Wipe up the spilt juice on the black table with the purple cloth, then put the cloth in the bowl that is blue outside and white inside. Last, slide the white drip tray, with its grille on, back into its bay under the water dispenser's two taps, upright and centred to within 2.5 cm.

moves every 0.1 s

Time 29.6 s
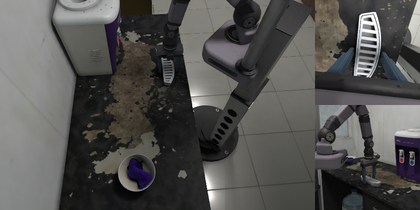C560 R514746449500600500600500508075e539602449

hold
R500500500500500500495
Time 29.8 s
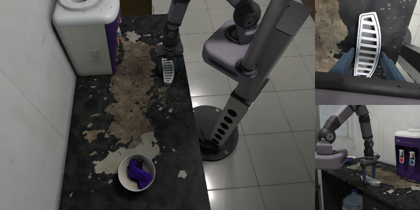C560 R514746449500600500600500508070e539602449

hold
R500500500500500500495
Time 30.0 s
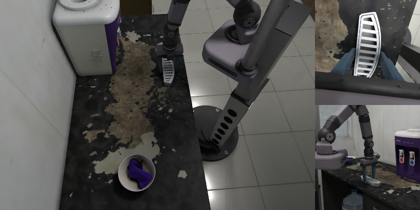C560 R514746449500600500600500508065e539602449

hold
R500500500500500500495
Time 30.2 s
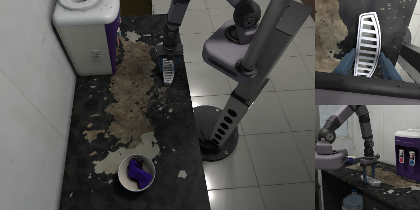C560 R514746449500600500600500508064e539602449

hold
hold
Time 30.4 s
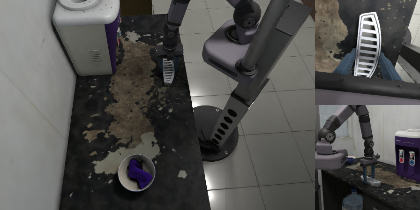C560 R514746449500600500600500508064e539602449

hold
R500500500500500500495
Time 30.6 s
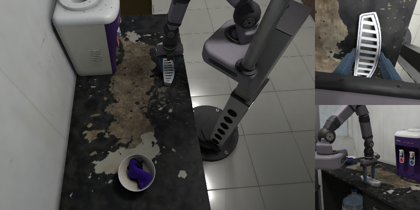C560 R514746449500600500600500508063e539602449

hold
hold
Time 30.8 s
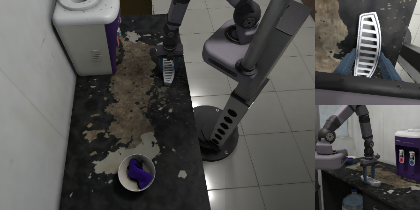C560 R514746449500600500600500508063e539602449

R493500507
R484500514
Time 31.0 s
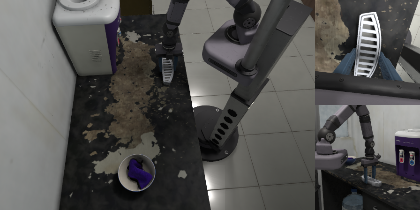C560 R512746451500600500600500508063e539603450

R476500521
R471500526
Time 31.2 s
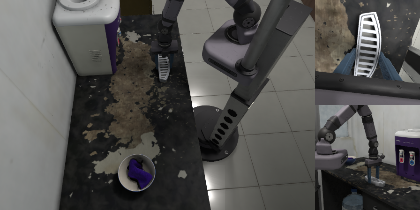C560 R507746456500600500600500508063e537604453

R468500529
R468500529500500500500
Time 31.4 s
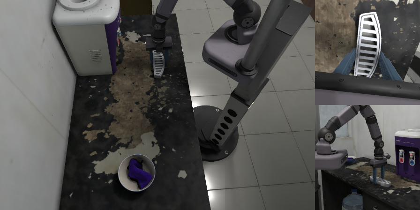C560 R500746463500600500600500508063e535607456

R468500528
R467500528
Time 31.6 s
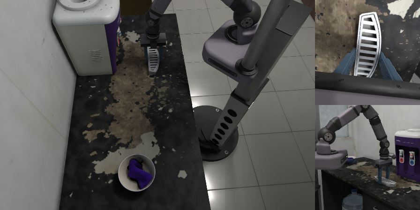C560 R492746469500600500600500508063e533610460

R468500528
R470500527
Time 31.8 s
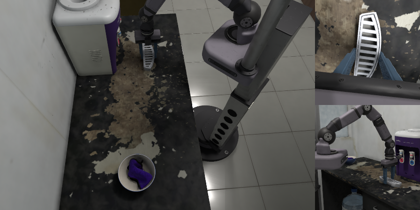C560 R486746475501600500600499508063e531613463

R476500522
R482500515
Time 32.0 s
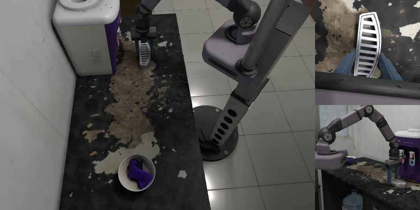C560 R481746480500600500600500508063e530617466

R490500508
hold
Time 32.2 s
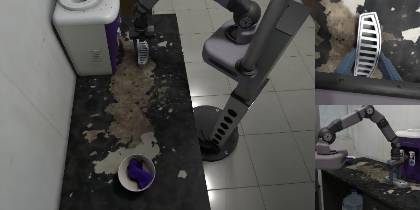C560 R479746481500600500600500508063e529619467

hold
hold
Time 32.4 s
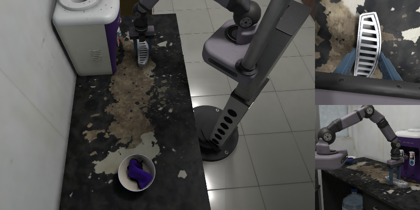C560 R479746481500600500600500508063e529619467

R500500500500500500527
hold
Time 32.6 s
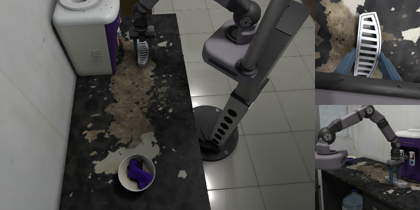C560 R479746481500600500600500508078e529618467

hold
hold
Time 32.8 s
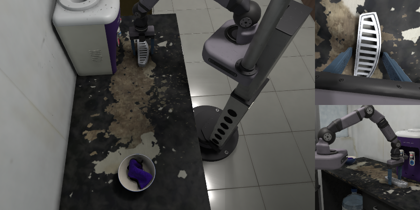C560 R479746481500600500600500508090e529619467

R500496500500498500500
R500490500500493500500
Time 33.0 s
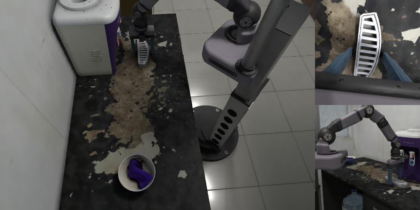C560 R479745481500600500599500511090e529618467

R501485500500488501500
R503484500501485501500
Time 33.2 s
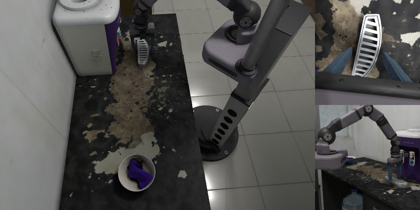C560 R480741481499600500598501521090e531616466

R503485501501483501500
R505488500500481500500
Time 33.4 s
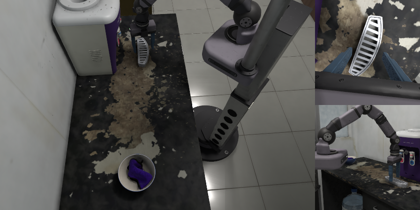C560 R480738481498600501594501534090e532613466

R506492500500481500497
R507494501501482501500
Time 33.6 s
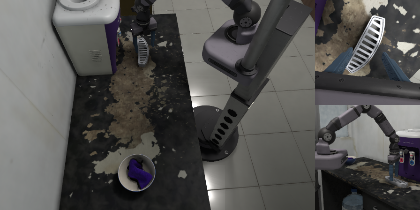C560 R482737481498600501588501548087e534611466

R508496501501482501500
R509498501501482500500
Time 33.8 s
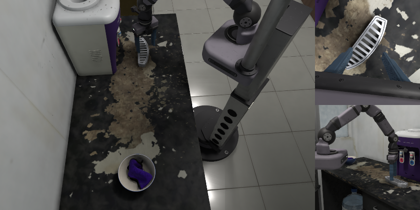C560 R484736481497600501580502559087e535609465

R510500501501481500500
R510500501500482501500
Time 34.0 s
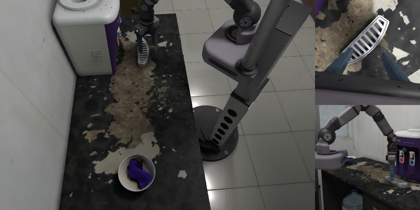C560 R486736481497600502571501570087e536608465

R510500501500482501500
R509500501501481501500
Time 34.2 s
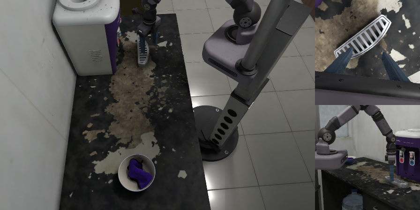C560 R488736482495600501560502580087e538606466

R510500501501482501500
R510501501500482500500
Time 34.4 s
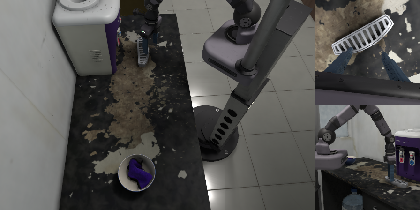C560 R490736482495600501549502587087e539605466

R508502501500482500500
R507503501501482501500
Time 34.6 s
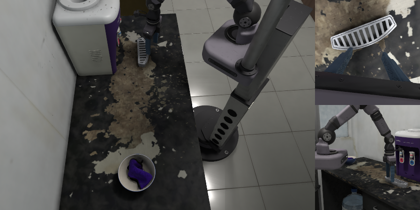C560 R492736482494600501536502593087e540605467

R506506500501482501500
R505509500501481501500
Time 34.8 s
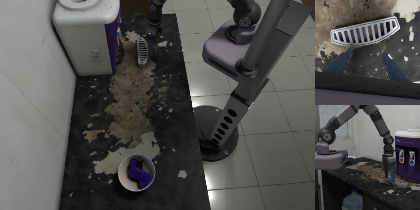C560 R493738482493600500522501597087e540604467

R504513500501481501500
R502514500500482501500
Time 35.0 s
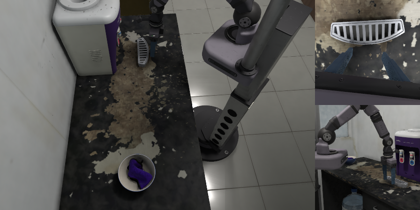C560 R494741482492600500508501600087e539605467

R501513500500484501500
R501510500501487500500
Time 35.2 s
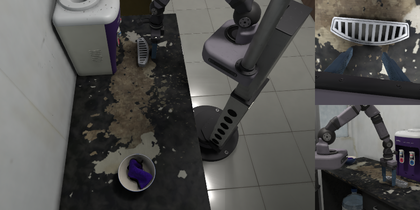C560 R494744482492600499496500600087e538607469

R501506500501492500500
R500503500
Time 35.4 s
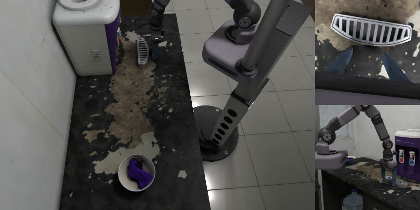C560 R494745482492600500491500600087e537608469

hold
hold
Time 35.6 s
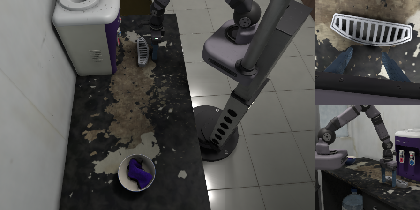C560 R494745482492600500491500600087e537608469

hold
R491499499500500501500
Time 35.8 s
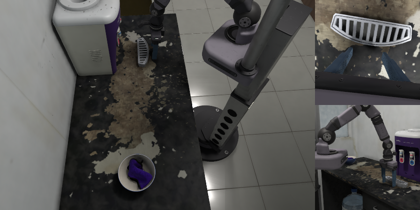C560 R494745482492600500492500600087e537608469

R482500498500500502500
R477501498499500504500
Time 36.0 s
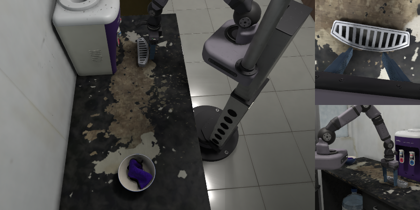C560 R489745482490600499492500600087e536609468

R472500498499500506500
R468499498499500508500
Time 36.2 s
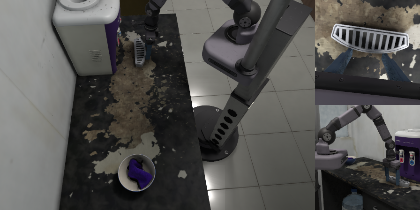C560 R483745481485599499492500600087e535611468

R466500497499500510500
R465500497499500510500
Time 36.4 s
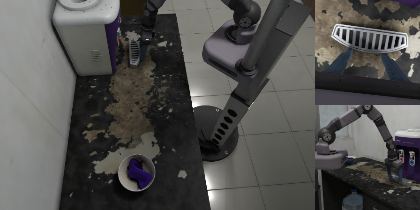C560 R475745481478598498492500600087e533613468

R465500497499500510500
R466499496499500511500
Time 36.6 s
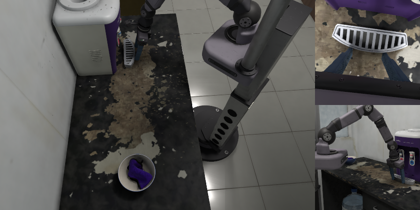C560 R468745480471596497492500600087e532615468

R469499497499500512500
R475500498499500510500
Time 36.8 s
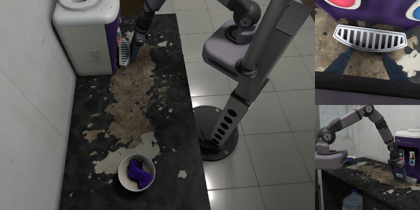C560 R462745479463593497492500600087e531616468

R480500499500500507500
R484499499500500504500
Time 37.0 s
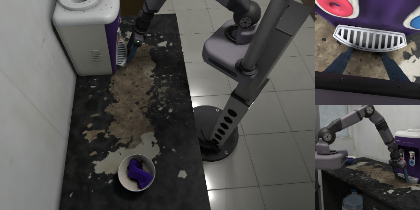C560 R458745479459591497492500600087e530618468

R489499499
R494499500
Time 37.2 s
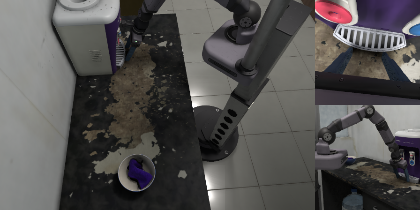C560 R456745479459591497492500600087e529619468

hold
R498499500
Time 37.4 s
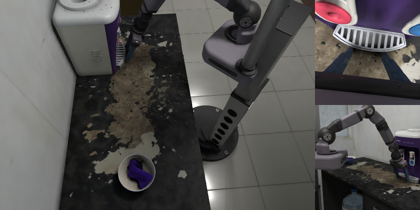C560 R456745479459591497492500600087e529619468

hold
R500499499500499500500
